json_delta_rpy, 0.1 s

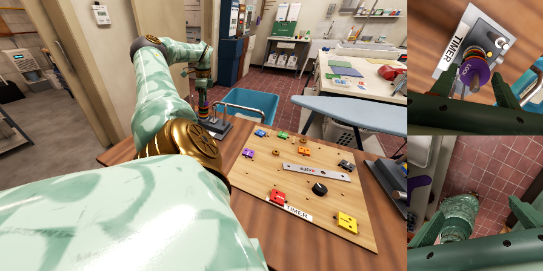R 444 -281 175, 0 0 -100, 0 -100 0, 110. L 175 770 143, 1 0 -100, 31 95 0, 60. Base. Head 83 38. Camera 96 86 476, 9 78 -62, 99 -12 0

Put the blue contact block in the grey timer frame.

{"left": {"position": {"x": 0.2, "y": 0.1, "z": 5.7}, "grip": 0.60}}
